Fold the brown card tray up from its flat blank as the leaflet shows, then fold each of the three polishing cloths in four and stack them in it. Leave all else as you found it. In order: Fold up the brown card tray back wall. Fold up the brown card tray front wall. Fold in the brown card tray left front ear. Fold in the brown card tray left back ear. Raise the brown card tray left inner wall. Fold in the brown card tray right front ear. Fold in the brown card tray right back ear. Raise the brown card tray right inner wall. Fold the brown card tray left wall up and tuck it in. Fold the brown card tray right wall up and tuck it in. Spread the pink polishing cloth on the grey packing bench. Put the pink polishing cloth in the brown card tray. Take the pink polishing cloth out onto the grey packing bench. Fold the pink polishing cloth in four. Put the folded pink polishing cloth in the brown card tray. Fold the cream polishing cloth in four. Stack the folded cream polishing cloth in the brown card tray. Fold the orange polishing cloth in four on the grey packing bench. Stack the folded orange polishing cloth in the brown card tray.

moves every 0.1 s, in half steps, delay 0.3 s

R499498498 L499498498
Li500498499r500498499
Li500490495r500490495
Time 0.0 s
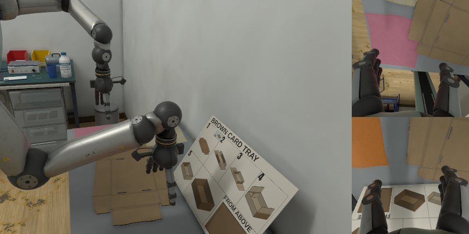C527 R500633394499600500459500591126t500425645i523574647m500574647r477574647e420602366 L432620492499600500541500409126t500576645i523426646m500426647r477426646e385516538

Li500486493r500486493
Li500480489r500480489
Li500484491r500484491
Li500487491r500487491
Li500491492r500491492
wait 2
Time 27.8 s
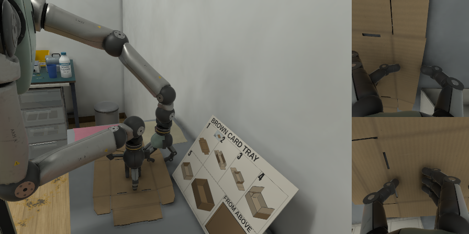C527 R472664430499600500477499597050t500465645i523533647m500533647r477533646e413608361 L494665463494600498597506524039t500529629i523397629m500472630r477397629e446548491

L494496498t500506503
L492496498
L492494500
L490492499
Rt500500501 L488492497
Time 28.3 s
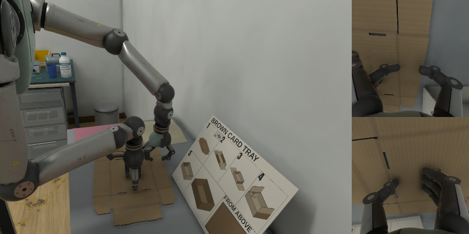C527 R472664430499600501477499597050t500466645i523533647m500533647r477533646e413608362 L492664462494600498597507524037t500528628i523397629m500472630r477397629e446547494

L488494497
L490494499
L488494499
L488494497
L487494496
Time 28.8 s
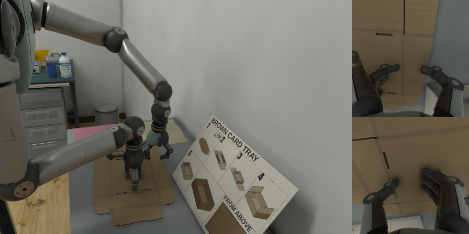C527 R472664430500600501477499597050t500466645i523533647m500533647r477533646e413608362 L490662462494600498597507524039t500529629i523397629m500472630r477397629e445546497

Rm500499500 L488494497
L488494499
L487496496
L487496496
L487496496
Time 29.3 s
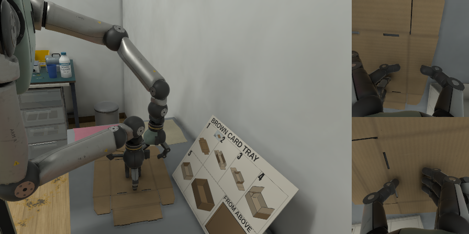C527 R472664430500600500477499597050t500466645i523533647m500533647r477533646e413608362 L487660461494600498597506524039t500529629i523397629m500472630r477397629e444545500

L486494498
hold
hold
hold
L512506501
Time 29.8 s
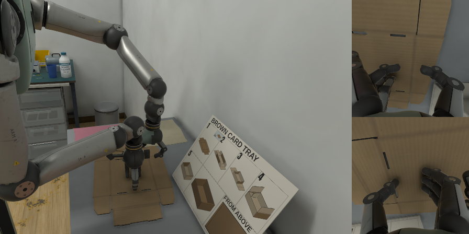C527 R472664430500600500477500597050t500466645i523533647m500533647r477533646e413608362 L483659460494600498597507524039t500529629i523397629m500472630r477397629e443544502

Rt500499500 L524512503
L528514504
L528512504
R499518498 L530512504500498500500
L530512504499498502500
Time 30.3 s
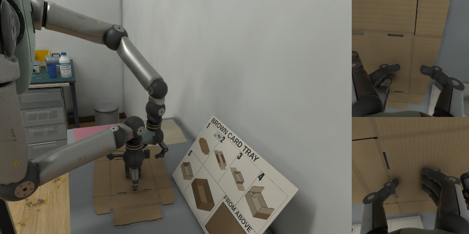C527 R472664430500600500477500597050t500465645i523533646m500533646r477533646e413608362 L487661461494600498597507524039t500529629i523397629m500472630r477397629e445546498

L529512506
L528514504
Rt500500501 L518520503
L508524502
L502516501
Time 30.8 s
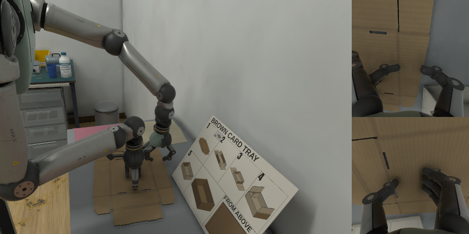C527 R472664430499600501477499597050t500465645i523533646m500533646r477533646e413608362 L495664462492600498597508525039t500529629i523397629m500472630r477397629e446549488

hold
hold
L499500502
R499520498
R499524498
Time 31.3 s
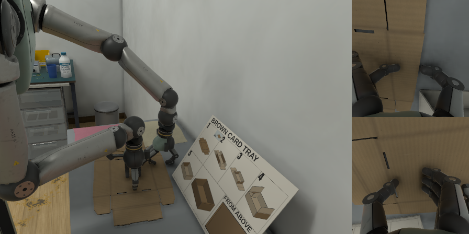C527 R472664430499600501477499597050t500465645i523533646m500533646r477533646e413608362 L496668462493600498597508525039t500529629i523397629m500472630r477397629e446552485

R499528498
R499530498
R499532498
Rt500500501
Rm500500501
hold
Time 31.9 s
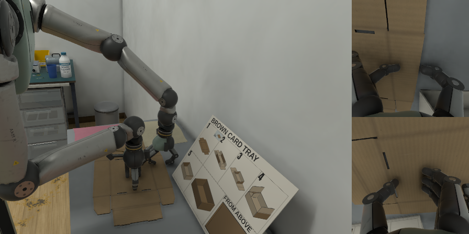C527 R472664430500600500477500597050t500465645i523533646m500532646r477532646e414608362 L496668462493600498597508525039t500529629i523397629m500472630r477397629e446552485

Rr500501501
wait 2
Rm500501501
Ri500507502r500502501 L500504500
hold
Rt500501502 L500504500
L500504500
L498504499
Ri500507502m500501501 L496504499
